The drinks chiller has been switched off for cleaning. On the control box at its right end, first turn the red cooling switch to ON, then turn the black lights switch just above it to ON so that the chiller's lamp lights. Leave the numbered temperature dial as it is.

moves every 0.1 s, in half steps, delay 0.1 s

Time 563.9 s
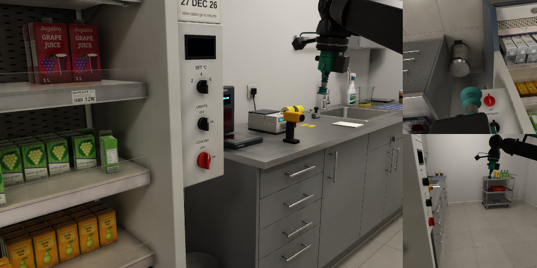C512 R566520446491599511433502426040e572479417

hold
R491504505504496503500
R478512510510490506500
R464522517517484511500
R452530524524480514500
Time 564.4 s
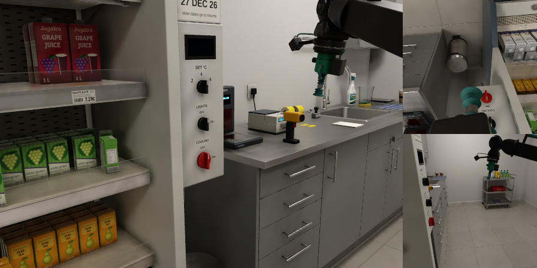C512 R562523448486598516438504422040e571482416

R445532528528476514500
R444532526529474511500
R444532526528474510500
R446532527527476508500
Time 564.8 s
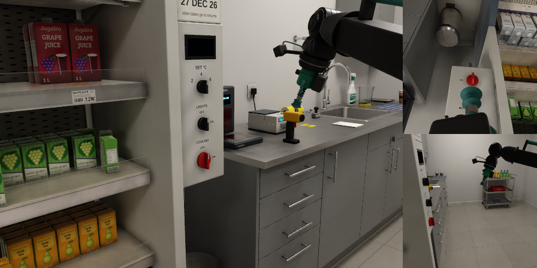C512 R550530453473591532452516414040e566491414

R446532530529474507500
R446534530530472504500
R446534530530472502500
R446532530530474500500
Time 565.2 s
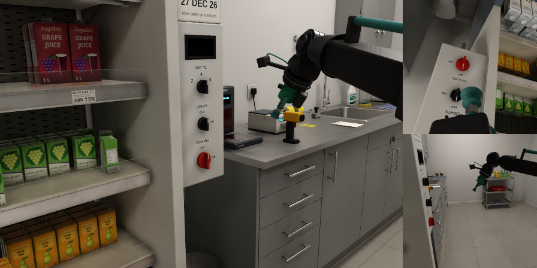C512 R538537460463582544469534411040e560502414

R446532530528474496500
R447530529527474495500
R446532530527472492500
R447534532528472489500
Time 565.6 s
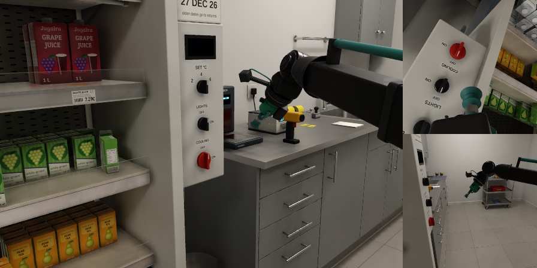C512 R527544466456573552488552416040e552511417

R448532533527474487500
R449532532525474487500
R448532535524474485500
R451532536523474483500
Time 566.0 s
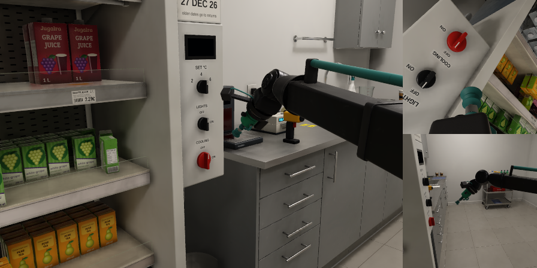C512 R516551473453568556510568427040e544520422

R453532535523474483500
R456528533520476482500
R466524530515482485500
R475518525512486489500
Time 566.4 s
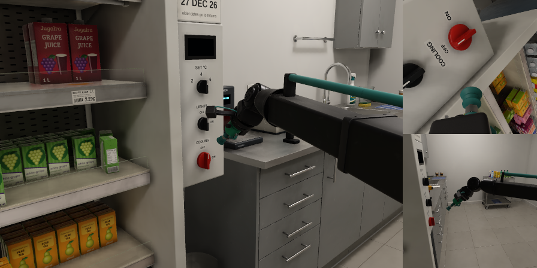C512 R507557481451566558530575441040e536526428

R484512516508490493500
hold
hold
hold
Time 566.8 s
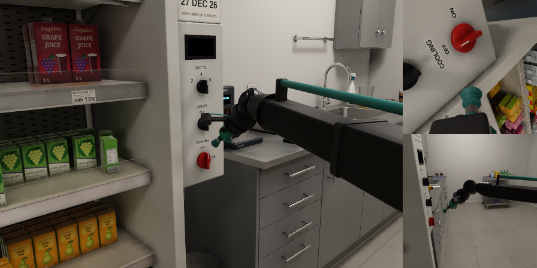C512 R505558483451565558535576445040e535528431

hold
R492512511505494493500
R483526523509486488500
R472538536513482486500
R467542541514480483500
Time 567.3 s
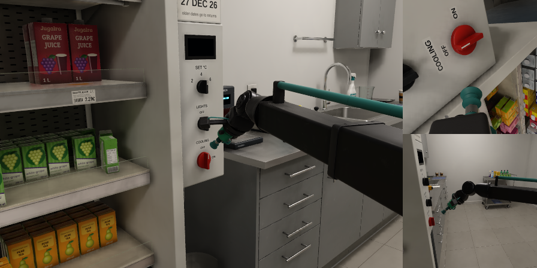C512 R502562486451565558542576451040e532532435

R469540540512482484500
R475532537510488490500
R480522534506494494500
R485518531
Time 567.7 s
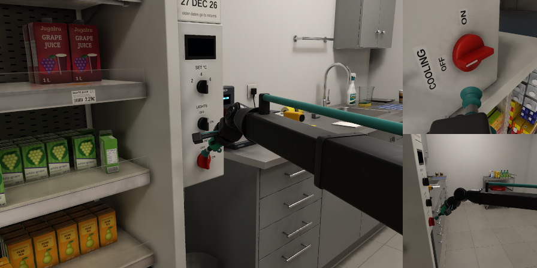C512 R496570494450565558554575462040e526539443

R495512523
R505508518
R513500516
R518498515
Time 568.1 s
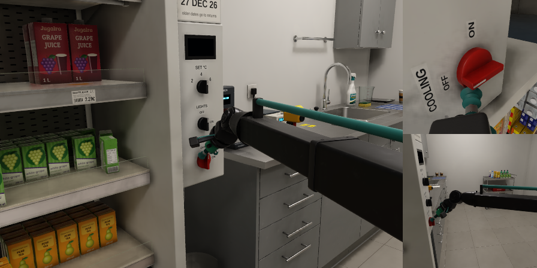C512 R495572499451565558555575463040e526540447

R519498517
R520500521
R519502519
R519506519
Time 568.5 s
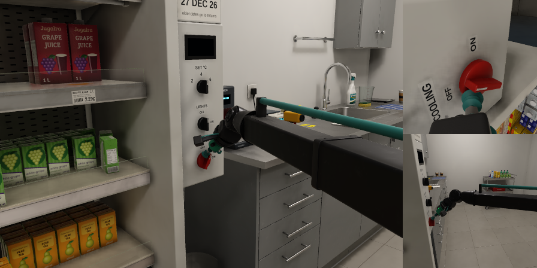C512 R498572502451565558555575463040e529540451

R515514515
R510518510
R508516507
R506514506
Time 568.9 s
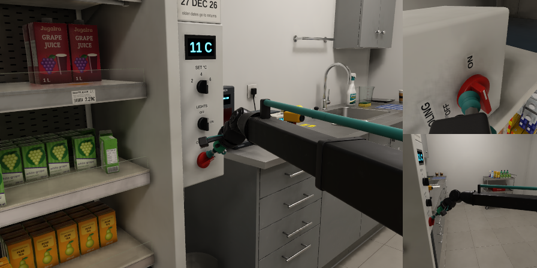C512 R501574505451565558555575463040e532543453

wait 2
R503508501
hold
R504506498
R504492486
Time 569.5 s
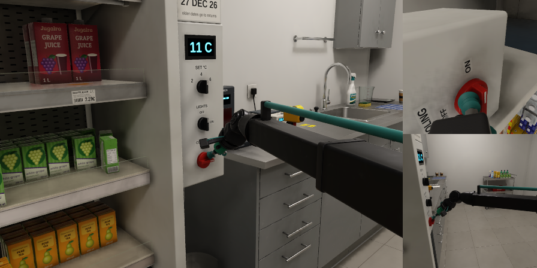C512 R502574505451565558554575463040e532543453

R505474472
R496448459
R487428455
R477422462
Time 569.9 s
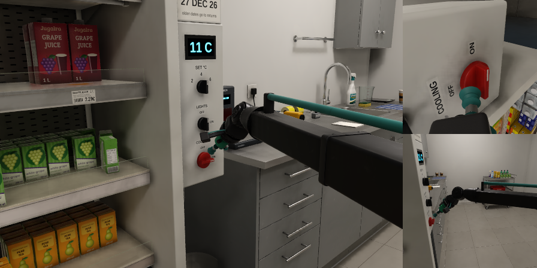C512 R501565498451565558555575463040e531534446

R471420472
R473432488
R477436499
R484450513
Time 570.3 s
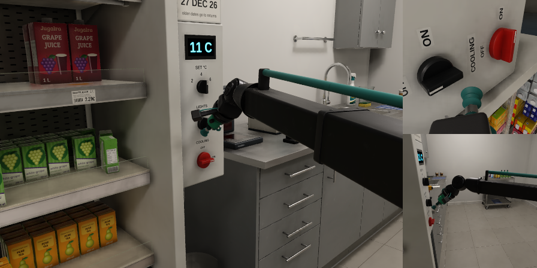C512 R496550494451565558555575463040e526520443

R491460521
R499476523
R509488520
R514494517
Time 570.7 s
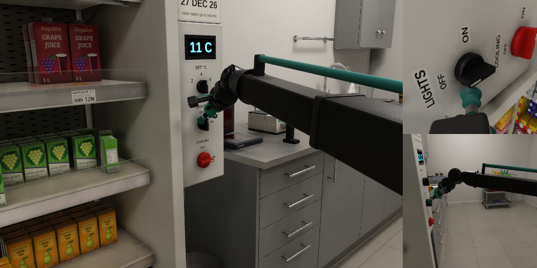C512 R495544499451565558555575463040e526515447

R515496515
R519498517
R520500521
R526504522
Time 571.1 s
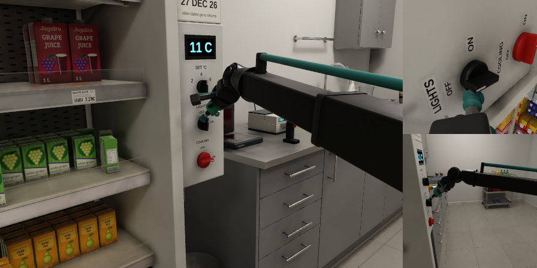C512 R497543501450565558555575462040e528514449

R522506520
R518510515
R508512510
R502514504
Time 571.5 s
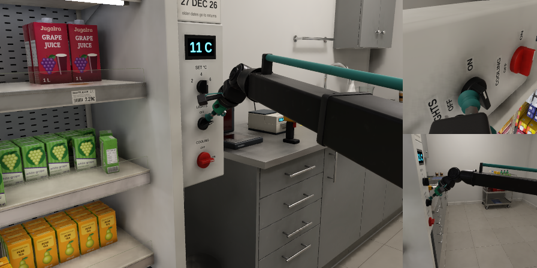C512 R501544504451565558555575463040e531515452

R502516504
hold
hold
hold
R511496487
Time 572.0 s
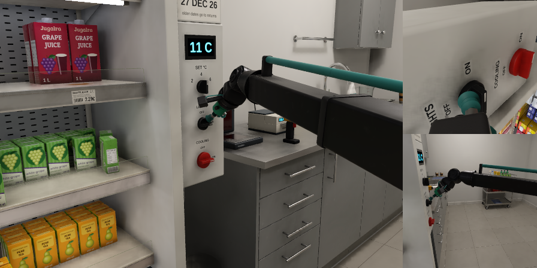C512 R501545504451565558555575463040e531516453

R523480471
R538464449
R549448432
R554448423
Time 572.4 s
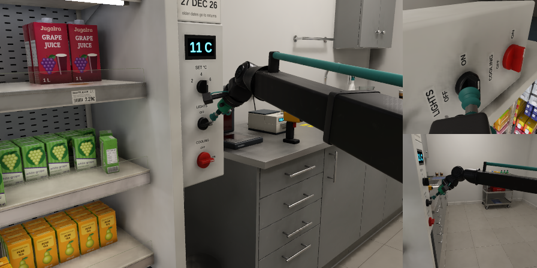C512 R507540497451565558555575462040e538510443

R553456426
R548466437
R537476455
R519488476
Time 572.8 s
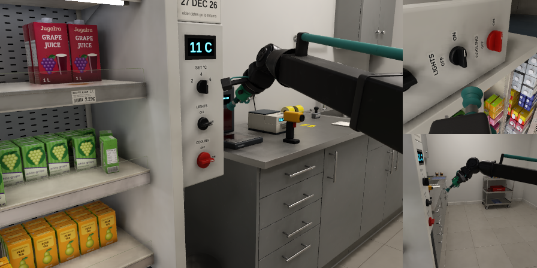C512 R518531483451565558555575463040e547503430

hold
hold
hold
hold
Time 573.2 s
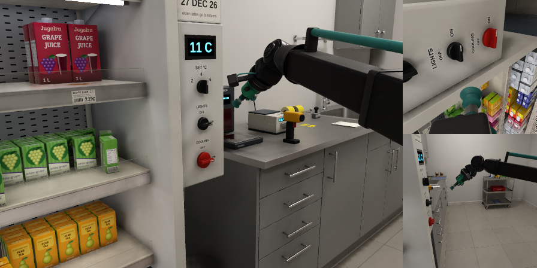C512 R519530481451565558555575463040e548503429

hold
hold
hold
hold
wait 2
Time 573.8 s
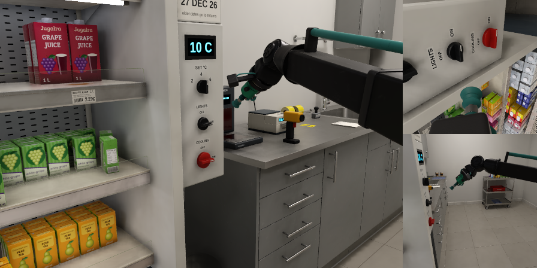C512 R519530481451565558555575463040e548503429

hold
hold
hold
hold
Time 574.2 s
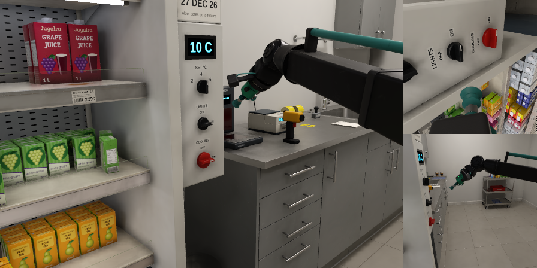C512 R519530481451565558555575463040e548503429

hold
hold
hold
hold
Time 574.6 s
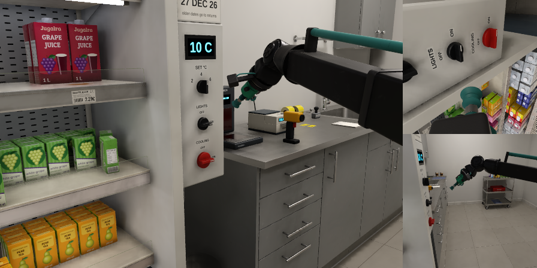C512 R519530481451565558555575463040e548503429

done
